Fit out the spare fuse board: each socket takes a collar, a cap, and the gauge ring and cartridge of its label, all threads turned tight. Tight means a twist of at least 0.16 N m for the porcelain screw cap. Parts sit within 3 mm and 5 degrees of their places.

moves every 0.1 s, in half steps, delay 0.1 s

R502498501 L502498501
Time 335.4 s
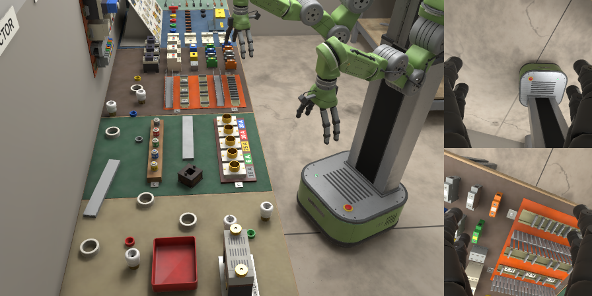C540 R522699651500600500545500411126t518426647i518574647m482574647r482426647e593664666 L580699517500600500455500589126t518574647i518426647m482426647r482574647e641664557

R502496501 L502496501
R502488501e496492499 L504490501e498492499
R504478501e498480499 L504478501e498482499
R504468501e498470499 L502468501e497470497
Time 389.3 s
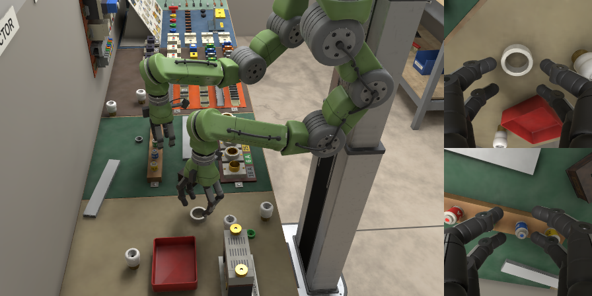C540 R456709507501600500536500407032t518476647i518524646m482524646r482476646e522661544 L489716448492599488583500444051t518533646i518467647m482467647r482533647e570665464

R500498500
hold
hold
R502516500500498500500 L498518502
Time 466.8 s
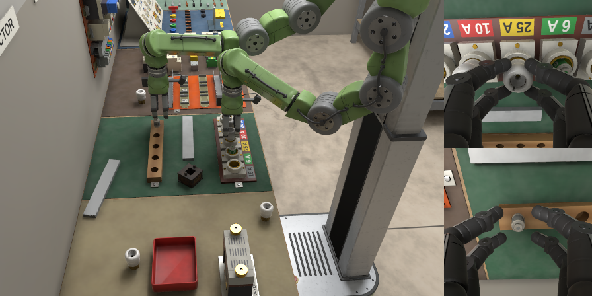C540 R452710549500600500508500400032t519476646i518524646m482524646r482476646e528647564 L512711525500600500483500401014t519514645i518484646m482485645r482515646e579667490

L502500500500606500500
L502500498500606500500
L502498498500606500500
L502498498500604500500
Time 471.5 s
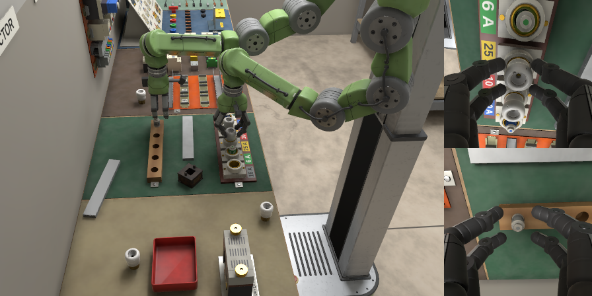C540 R452710548500600500508500400032t519476646i518524646m482524646r482476646e528647564 L512711524500600500407500463030t518523647i518477646m482477646r482523647e580665489

L502498500500396500500
L502500498500394500500
L502498500500394500500
L502498500500394498500
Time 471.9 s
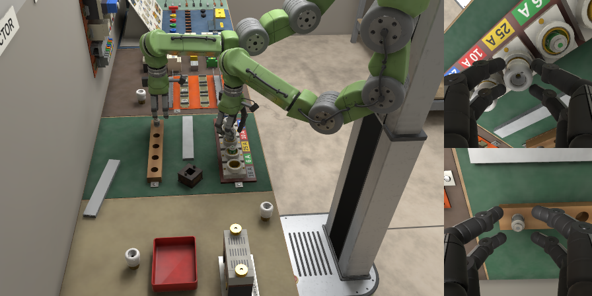C540 R452710548500600500508500400032t519476646i518524646m482524646r482476646e528647564 L512711524499600500460500408030t518523647i518477646m482477646r482523647e579668490

L502498500500396500500
L502500498500396500500
L502500500500394500500
L502500500500394500500
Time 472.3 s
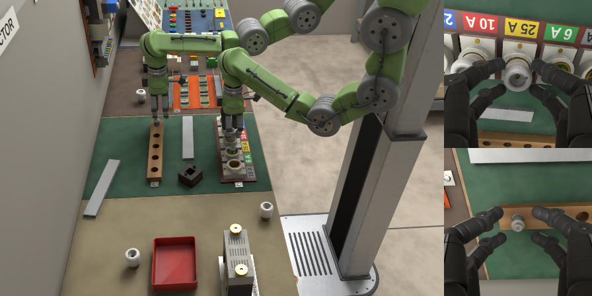C540 R452710548500600500508500400032t519476646i518524646m482524646r482476646e528647564 L512711525500600500536500407030t518523647i518477646m482477646r482523647e578670490

L502500500500394500500
L502500500500396500500
L502500498500394500500
L502500498500394500500t500497500i500502501m500502501r500497500
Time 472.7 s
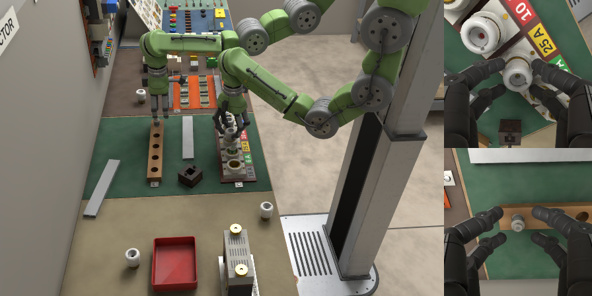C540 R452710548500600500508500400032t519476646i518524646m482524646r482476646e528647564 L512711525500600500591500459030t518523647i518477646m482477646r482523647e577673491

L502500500500394500500t500491500i500508501m500507501r500491500
L502502500500402500500t500489500i500512500m500511500r500489500
L502500500500440502500t500497499i500505499m500505499r500495499
L502500498t500494497i500509496m500509496r500491496
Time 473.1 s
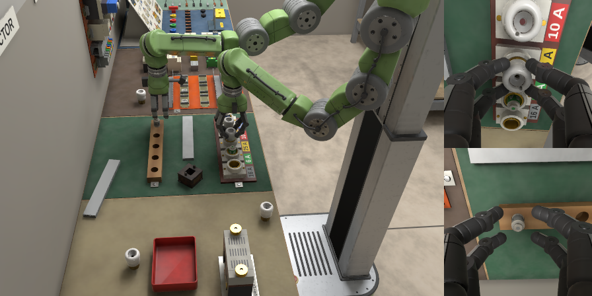C540 R452710548500600500508500400032t519476646i518524646m482524646r482476646e528647564 L512711525500600500597500523017t518516647i518483648m482482647r482516648e577674491

Lt500490495i500513494m500514494r500486493
L502500498500510500500t500492497i500510496m500511496r500489496
L502498498500546500500
L502498498500586500500
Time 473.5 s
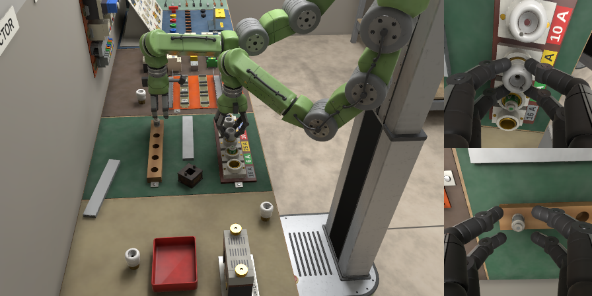C540 R452710549500600500508500400032t519476646i518524646m482524646r482476646e528647564 L512712525500600499599500510015t519515646i518484646m482483646r482515646e577674491

L502500498500606500500i500510496
L502498498500610500500t500493497i500512495m500512495r500489495
L502498500500610500500t500492497i500513495m500513495r500487495
L502500500500610500500t499490496i500515494m500515494r500485494
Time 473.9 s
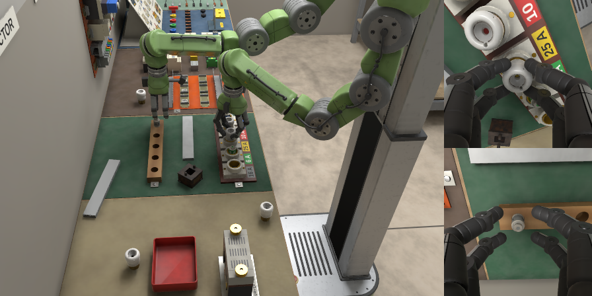C540 R452710548500600500508500400032t519476646i518524646m482524646r482476646e528647564 L512712524500600500577500436014t519514646i518484646m482484646r482515646e578673490

L502498500500608500500
L504498500500608500500
L502498500500608500500
L504498500500602500500
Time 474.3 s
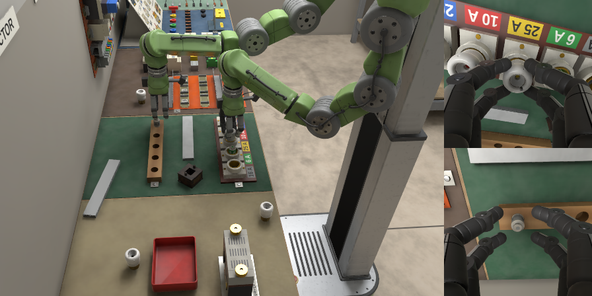C540 R452710548500600500508500400032t519476646i518524646m482524646r482476646e528647564 L512712524500600500507500400014t519514646i518485646m482484646r482514646e578671490

L504498500500566500500
hold
hold
hold
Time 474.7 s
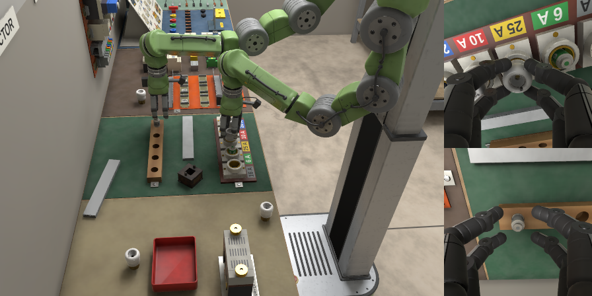C540 R452710548500600500508500400032t519476646i518524646m482524646r482476646e528647564 L512712524500600500478500402014t519514646i518485646m482484646r482515646e579670490

L504498500500516500500t500483492i500526487m500526487r500474487
L504498500500530500500t500473484i500539475m500539475r500461475
L504498500500536500500t500471482i500541472m500541472r500459471
L504496500500536500500m500540473r500459472
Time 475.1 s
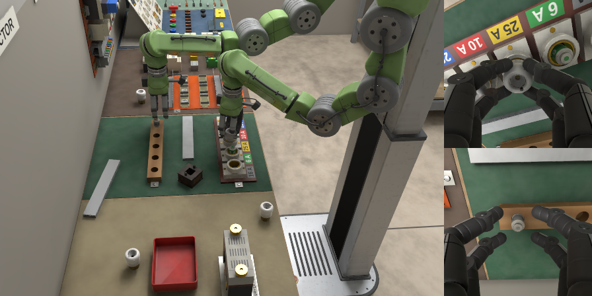C540 R452710549500600500508500400032t519476646i518524646m482524646r482476646e528647564 L512712525500600500461500408009t520512644i518487645m482486645r482513645e579669490

L504496498500538500500t498473484
L504496498500538500500m500539474
L504496498500538500500
L504496500500536500500
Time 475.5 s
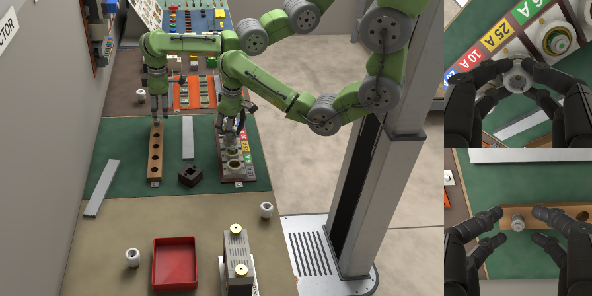C540 R452710549500600500508500400032t519476646i518524646m482524646r482476646e528647564 L512713525500600500437500423008t520511644i518487645m482486645r482513645e579669490

L504496500500536500500
L504496498500538500500
L504496498500538500500
L504496498500536500500
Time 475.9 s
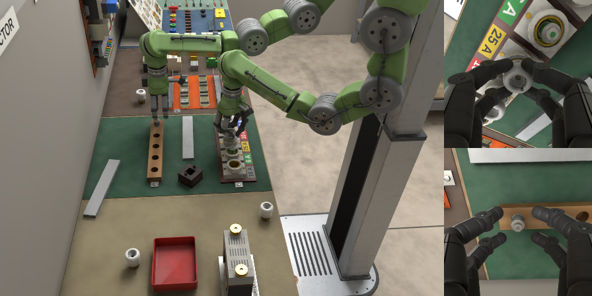C540 R452710548500600500508500400032t519476646i518524646m482524646r482476646e528647564 L512713525500600500418500442008t520511644i518487645m482487645r482514645e579668490

L504496498500528500500
L504496498500520500500
L504496498500516500500
L502498498500496500500
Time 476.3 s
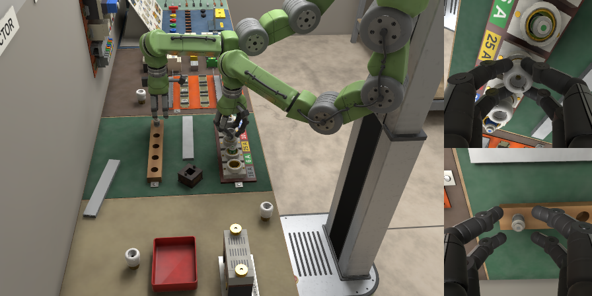C540 R452710549500600500508500400032t519476646i518524646m482524646r482476646e528647564 L512713525500600500410500456008t521510644i518486645m482488645r482514645e579667490

hold
hold
hold
hold
R502512498 L504498498500506500500t498477486i500538475m500536476r500462475
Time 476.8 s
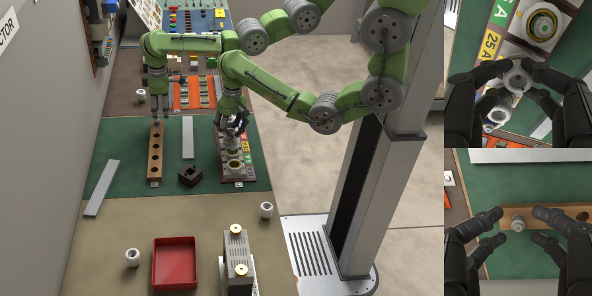C540 R452710549500600500508500400032t519476646i518524646m482524646r482476646e528647564 L512713525500600500412500452008t521510644i518486645m482487645r482513645e579667490

R502528498t500502500i500498500m500498500r500502500 L504498498500510500500t498488493i500524487m500523488r500475487
R502534498t500503499i500496499m500496499r500504499 L502498498500510500500t499505500i500502498m500501499r500498498
R504530500t500502500i500498500m500498500r500502500 L502496498500508500500t498513503i500490502m500489502r500510502
R504520500t500504500i500496500m500496500r500504500 L502484498500506502500t498514503i500489502m500487502r500510501
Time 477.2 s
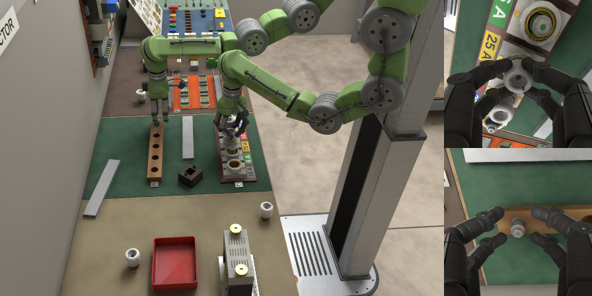C540 R452716548501600500508500400028t519478646i518522646m482522646r482479646e527647564 L512713525500600501410501456012t521512644i518485645m482487645r482516645e579667490

R502512500i500496501m500496501 L500470496500500502500t498511503i500492502m500490502r500507501
R502506498t500504500r500504500 L495456486498486504500t498507500i500493500m500491500r500507500
Rt500502500i500499500m500498500r500501500 L486450469496474506500t499509500i500491500m500491500r500509500
Rt500504499i500494498m500494498r500506499 L474462446493468508500t500507500
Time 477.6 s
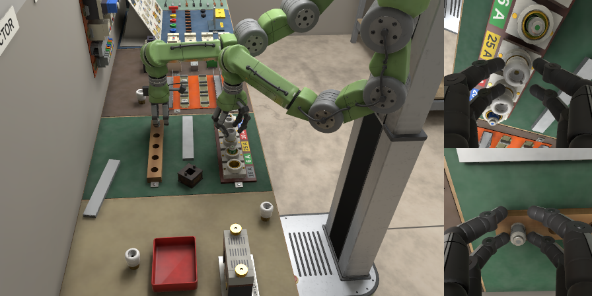C540 R452718548500600500508500400021t519482646i518518647m482519647r482482646e527647564 L511705522498600499413498451036t518526647i518475647m482474647r482525647e579664489

R504496500t500507497i500489495m500489495r500511496 L462480425493466508500t500504500i500495500
R504484500t500510496i500484494m500484494r500516494 L456492414495464508500
R504466498m500485494 L457498412495464510500
R511444491i500494498 L456500414495466510500
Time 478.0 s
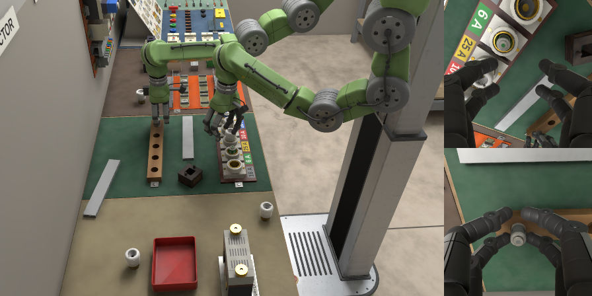C540 R452716548500600500508500400000t519490643i518506642m482516646r482484646e528647564 L502702506493600495428492431048t518532647i518468647m482468647r482532647e576664486

R526432480 L456498414497466510500
R549446462t500495502i500507503m500495498r500506498 L456498414497466512500
R570468445t500493503i500509504m500498500r500503500 L458498415497466512500
R583486434t500496502i500506503m500495499r500505499 L458498415497466512500
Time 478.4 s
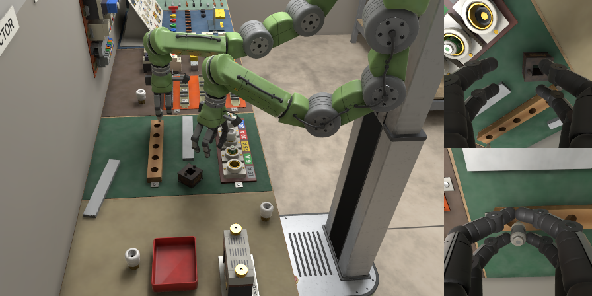C540 R459705542499600500508500400002t519489644i518507643m482517646r482484646e536651562 L492702488488599491449486415048t518532647i518468647m482468647r482532647e572666483

R586496430t500503499i500497498m500488496r500511496 L456498414497466514500
R586500430t500507497i500491496m500484494r500515494 L456498414499466514500
R583500432i500491496 L454498416499466514500
R583500432i500496498m500486494 L456498416499468514500
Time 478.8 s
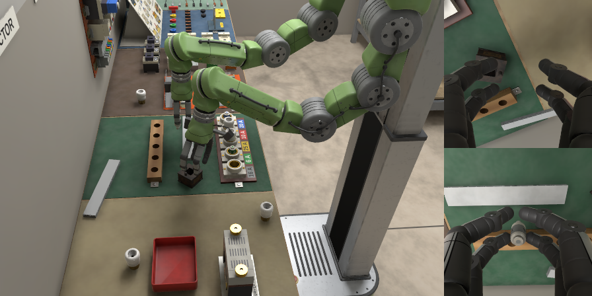C540 R477704528499600500508500400000t519491643i518506642m482516646r482484646e549655558 L483702469482597486473482405048t518532647i518468647m482468647r482532647e566666478

R583500432t500493504i500511505m500500501r500501501 L456498416499468514500
R585500432 L456498416501466514500
R585500432m500499501e539512483 L456498416501466514500e479494484
R585500432 L456498416501468516500
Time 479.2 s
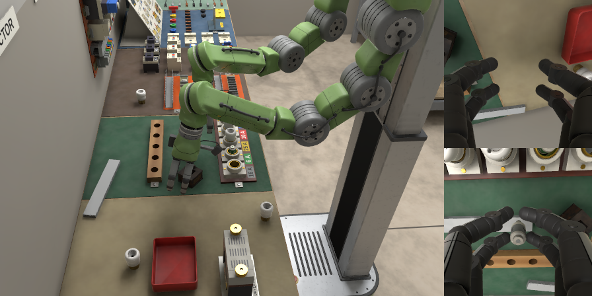C540 R494704513499600500508500400012t519485646i518513646m482518647r482483647e559658555 L473702450477596482500481402048t518532647i518468647m482468647r482532647e559664472

R583500432r500503499 L456498416503468516500
R583500434m500497499 L456498416503468516500
R579504438m500496499 L456498418503468516500
R562510453r500504499 L456498418503468516500
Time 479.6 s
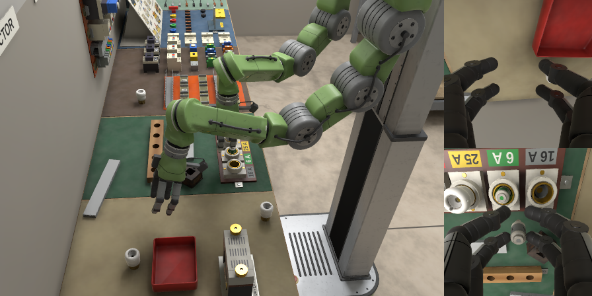C540 R512704499499600500508500400015t519484647i518516647m482518648r482483647e566658552 L463702431472593478525485404048t518532647i518468647m482468647r482532647e552661465

R543514467 L456498418503468518500
R521512486m500496499 L456504420503468518500
R508504497m500495498r500504498 L459512429505470518500
R502498502 L472520450505470518500
